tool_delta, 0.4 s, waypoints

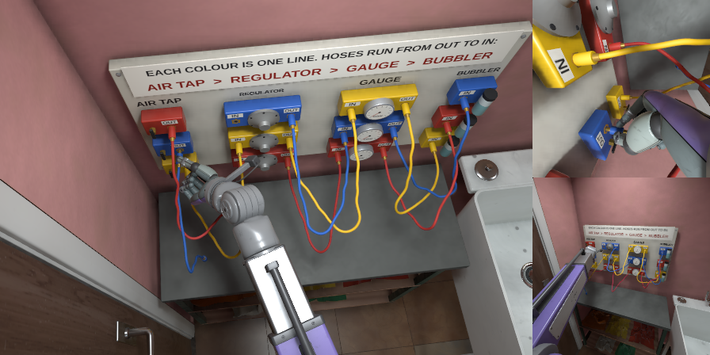R -185 941 445, -75 1 66, 0 100 -1, 0, tips 12 40 122, 16 60 122, 7 33 70, -8 29 64, -17 31 56. Base. Camera 1277, 0 92 40, 100 0 0

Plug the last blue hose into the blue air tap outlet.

R505495507500499500500t508528485i506471488m500500499r500500500l500500501 B500500500
